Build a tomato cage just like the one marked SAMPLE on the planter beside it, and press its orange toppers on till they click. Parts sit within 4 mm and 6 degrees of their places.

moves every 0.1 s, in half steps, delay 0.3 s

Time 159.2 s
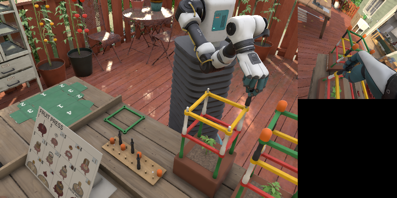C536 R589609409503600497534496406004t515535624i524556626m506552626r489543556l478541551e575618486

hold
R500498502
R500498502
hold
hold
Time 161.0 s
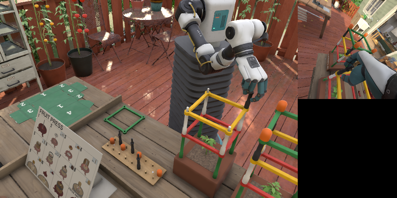C536 R589610409503600497534496406028t515525624i524568626m506568626r490540563l478539557e575619487

R500454504
R500436504r500500501l501500501
R500426502
R492426499
R477432494500502500500
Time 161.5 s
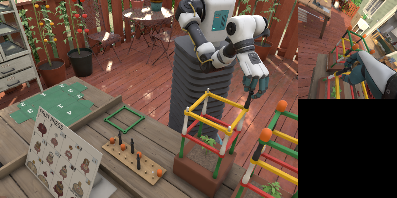C536 R589604409503600497534496406028t515525624i524568626m506568626r490541565l478539559e576615484

R444466482500506500500
R416506473500508500500
R395536466502508500500
R391542465500508500500
R391544467500508502500
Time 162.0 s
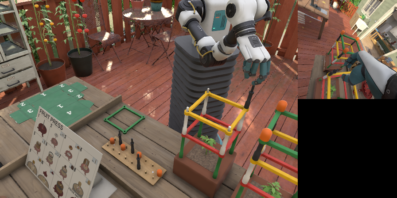C536 R577595404503600497530496405028t515525624i524568626m506568626r490541566l479539559e569607479

R393546468500508502500
R394546476500508502500
R390546483500508500500
R389546491500508500500
R388546499500510500500
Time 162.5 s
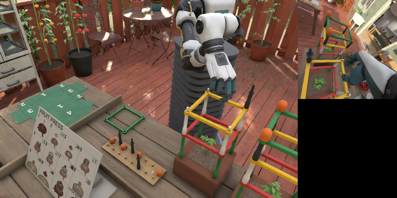C536 R551606396502600498524498403028t515525624i524568626m506568626r490541566l479539559e548611478

R388548509500510502500
R389546517500510502500
R392546525502508502500
R392544531502508502500
R392546535500508502500
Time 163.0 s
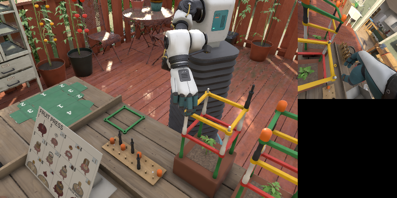C536 R526617396501600499518498402028t515525624i524568626m506568626r490541566l479539559e525616485

R395544539500508500500
R397550538500508500500
R407556536500508500500
R428570528
R451578520500504500500
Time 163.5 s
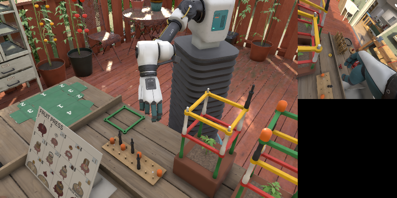C536 R498631405500600500511500401028t515525624i524568626m506568626r490541566l479539559e501616500

R475584512
R491586507
R500586502
R502584502500500502500
R502584502
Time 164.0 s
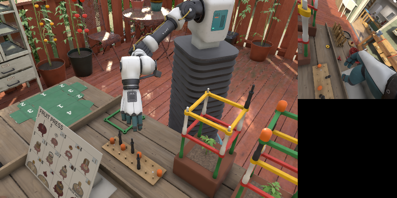C536 R489651408500600500508500400028t515525624i524568626m506568626r490541566l479539559e492618510

R502582502
R502582502
R502582502
R502582504
R502580502
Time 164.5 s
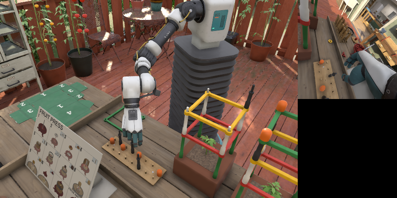C536 R489672408500600500508500400028t515525624i524568626m506568626r490541566l479539559e498626511

R502582502
R502580502
R502568504
R504550502
R502526502
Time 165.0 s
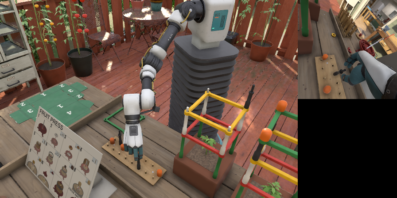C536 R489692408500600500508500400028t515525624i524568626m506568626r490541566l479539559e507632509

R502508502
hold
hold
hold
Rt500505500i500495500m500494500
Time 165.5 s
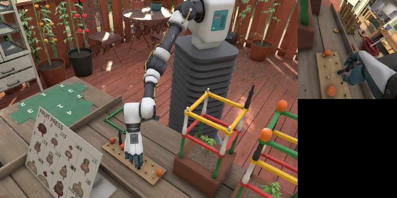C536 R489698408500600500508500400028t515525624i524568626m506568626r490541566l479539559e511633506

hold
Rt500505500i500494500m500494500
Rt500504500i500494500m500494500
Rt500504500i500494500m500494500
Rt500504500i500494500m500494500
Rt500505500i500494500m500494500
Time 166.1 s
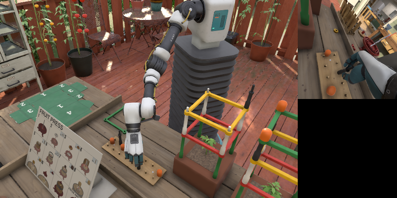C536 R489698408500600500508500400015t515531624i524561626m506561626r490541566l479539559e511633506

Rt500500499i500494500m500494500
Rt501504499i500498499m500498499
Rt501509497i499497498m500498497r500500499l500500499
Rt502515496i499496498m500497497r500500497l500500497
Ri498495498l501500497
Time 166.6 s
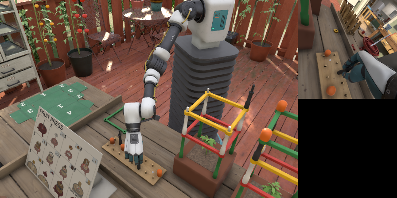C536 R489698408500600500508500400007t515532625i524555626m506554626r490541566l479539559e510633506

R502486504t501512497i498493498m499495498r500500497
R502470504t501510497i498492497r500500497l501501498
R502452502l500500498
R506438498r500500497l500500498
R515428489t502511496l500500498
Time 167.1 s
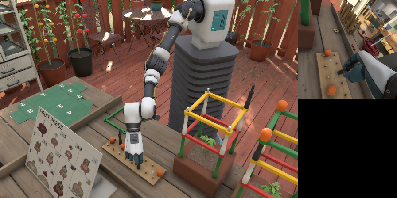C536 R489695408500600500508500400005t515535624i524556626m506554625r490541561l479540555e509633507

R530418476r500501497l500501498
R545412460
R558408449
R564408447t502511497r500501498l500501498
R566408445
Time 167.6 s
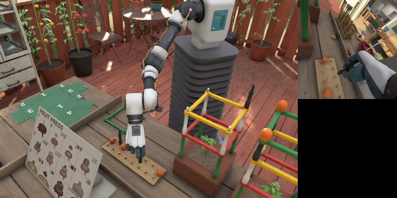C536 R495678402500600500508500400004t515535624i524556626m506554625r490541558l478541553e508630506

R566408445
R564408447498500500500
R566404453
R569406458
R573404464
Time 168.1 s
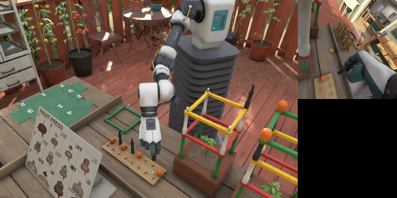C536 R508659389500600500508500400005t515535624i524556626m506554625r490542556l478542551e522623491

R578404470
R578404476498500500500
R579406484
R579406490
R584406495
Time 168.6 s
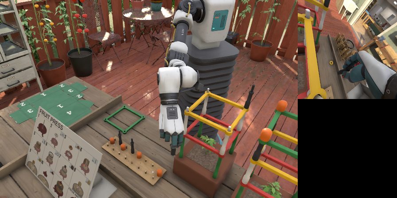C536 R527635380500600499508499400005t515535624i524556626m506554625r490542556l478542551e536612480

R586408501
R587408505
R585408509
R585408509
R583420509498500498500
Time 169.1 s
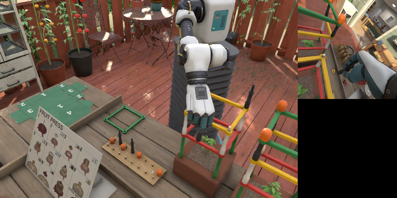C536 R547614378500600498508498400005t515535624i524556626m506554625r490542556l478542551e550602475

R579438508
R563472507i498492497m501497499r500501500
R537506505
R512524503
R502518502
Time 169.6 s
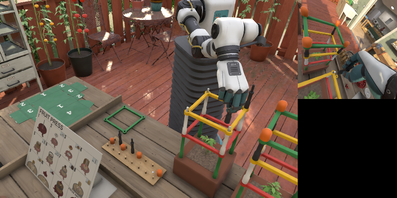C536 R564600380501600497508497400005t515535624i524556626m506554625r490542556l478542551e562592473

R500502502
hold
hold
hold
hold
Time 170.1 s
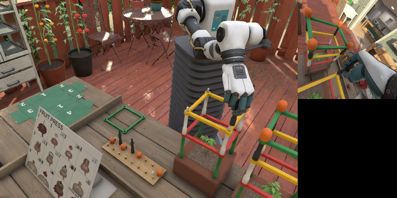C536 R565604379501600497508497400005t515535624i524556626m507554626r490543556l478542551e563594474

hold
R494502502
R490506503
R492506503
R498504502
R502506502
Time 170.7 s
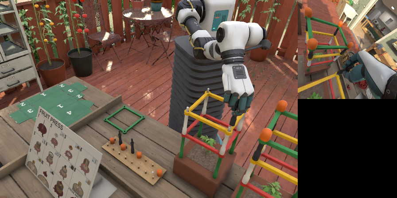C536 R565604379501600497508497400005t515535624i524556626m507554626r490543556l478542551e562595474

R502512504
R502514504
R500514504
R500514504
R500510504
